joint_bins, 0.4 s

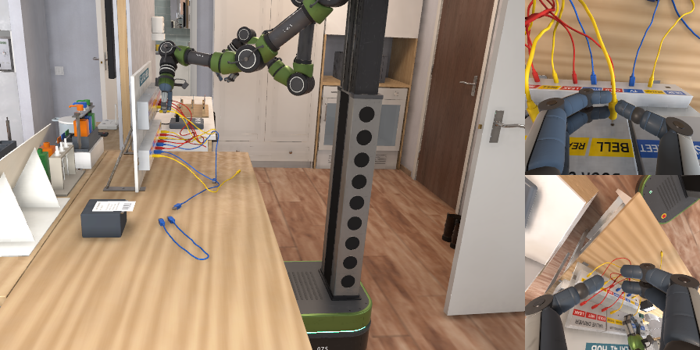R joints 34 -6 136 11 -87 -163, 423 -369 1133, 22 26 -94, -76 64 0, 20, tips 0 -19 130, 12 18 131, -12 18 131. L joints -26 43 53 -39 -107 -73, 665 15 1053, 6 0 -100, 4 100 0, 4, tips 0 12 128, 12 -9 130, -12 -9 131. Torso joints 788. Base. Camera 507 1911 1429, -12 -94 -31, -99 11 5

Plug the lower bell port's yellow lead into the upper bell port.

128 128 128 128 128 128 41 128 128 128 128 128 128 128 128 128 128 132 119 129 132 131 0 128 128 128 128 128 128 128 128 128 128 128 128 128
